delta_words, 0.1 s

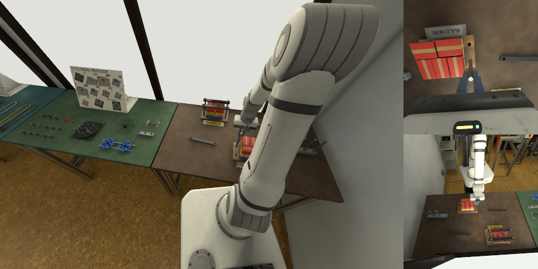R 218 593 457, 0 100 0, -98 0 18, 11. Base. Camera 742, 0 79 61, 100 0 0

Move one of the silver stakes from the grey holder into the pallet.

R down 5 tipaway 0 close 5 B500500500
